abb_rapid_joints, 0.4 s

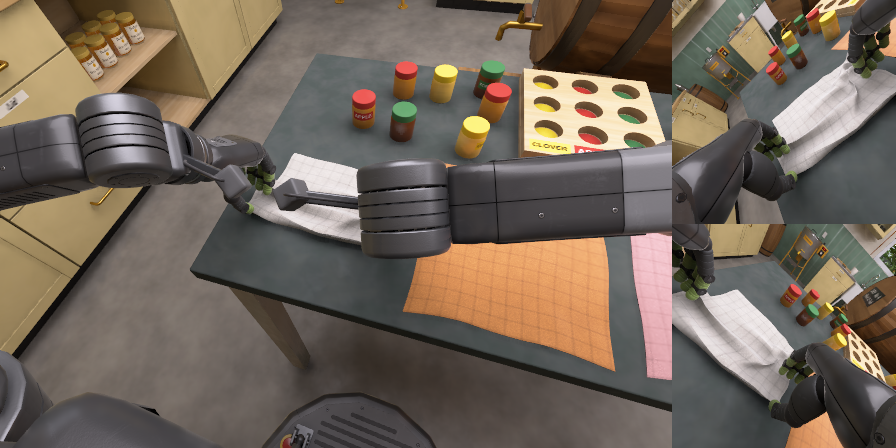R joints 101 8 -94 118 -126 94 -78, 400 71 31, 0 0 -100, 99 14 0, 41, tips 15 20 124, 21 75 126, 4 76 125, -12 75 122, -28 77 109. L joints 76 83 -67 141 58 -69 56, 394 275 36, 0 0 -100, -99 13 0, 28, tips 15 -27 123, 21 -69 124, 4 -72 125, -12 -72 122, -27 -74 109. Torso joints 187. Base. Head 20 48. Camera 142 29 437, 50 23 -83, 34 -94 -5
T_ROB_R: MoveAbsJ [101.0,8.3,-94.0,118.3,-126.2,93.6,-77.9], vmax, fine, tool0;
T_ROB_R: g_MoveTo 40.6;
T_ROB_R: Set_thumb [15.3,20.1,124.0];
T_ROB_R: Set_index [21.0,74.8,125.7];
T_ROB_R: Set_middle [4.2,76.5,125.2];
T_ROB_R: Set_ring [-12.4,75.4,122.1];
T_ROB_R: Set_little [-27.6,77.4,109.4];
T_ROB_L: MoveAbsJ [75.6,82.7,-67.3,141.1,57.9,-69.4,55.5], vmax, fine, tool0;
T_ROB_L: g_MoveTo 28.2;
T_ROB_L: Set_thumb [15.4,-26.8,123.4];
T_ROB_L: Set_index [20.8,-68.6,124.4];
T_ROB_L: Set_middle [4.2,-71.6,124.7];
T_ROB_L: Set_ring [-12.2,-72.1,121.6];
T_ROB_L: Set_little [-27.5,-74.3,109.3];
Set_torso [187.4];
Set_base [0.0,0.0,0.0];
Set_head [19.9,48.0];

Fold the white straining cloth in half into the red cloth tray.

T_ROB_R: MoveAbsJ [100.9,7.9,-94.0,119.0,-126.0,94.4,-76.9], vmax, fine, tool0;
T_ROB_R: g_MoveTo 43.8;
T_ROB_R: Set_thumb [15.3,17.2,124.0];
T_ROB_R: Set_index [21.0,76.0,125.7];
T_ROB_R: Set_middle [4.2,76.0,125.2];
T_ROB_R: Set_ring [-12.4,76.8,122.1];
T_ROB_R: Set_little [-27.5,78.7,109.3];
T_ROB_L: MoveAbsJ [75.1,83.1,-67.5,141.8,57.3,-69.2,56.1], vmax, fine, tool0;
T_ROB_L: g_MoveTo 34.0;
T_ROB_L: Set_thumb [14.9,-22.4,124.6];
T_ROB_L: Set_index [20.8,-71.2,125.1];
T_ROB_L: Set_middle [4.2,-70.7,124.6];
T_ROB_L: Set_ring [-12.3,-72.2,121.6];
T_ROB_L: Set_little [-27.4,-74.3,108.8];
Set_head [19.8,48.0];
